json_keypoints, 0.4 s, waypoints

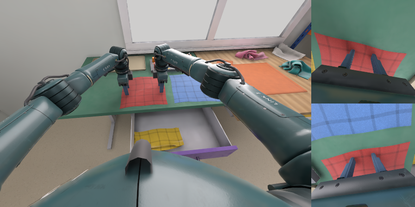R 626 -90 793, 0 0 -100, -100 -2 0, 49. L 624 106 793, 0 0 -100, 100 1 0, 49. Base. Head -6 49. Camera 106 -8 1244, 66 -7 -75, -10 -100 0
{"right": {"points": [625.6, -90.3, 913.5, 660.1, -89.3, 793.5, 591.2, -90.5, 793.5]}, "left": {"points": [623.2, 105.6, 913.4, 658.3, 106.6, 793.6, 589.1, 105.5, 793.3]}, "base": [0.0, 0.0, 0.000], "head": [-0.100, 0.849]}

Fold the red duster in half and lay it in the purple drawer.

{"right": {"points": [626.8, -90.2, 910.4, 657.2, -89.3, 790.1, 594.3, -90.5, 790.7]}, "left": {"points": [624.4, 105.5, 909.4, 655.4, 106.5, 789.2, 592.2, 105.6, 789.6]}, "head": [-0.099, 0.849]}
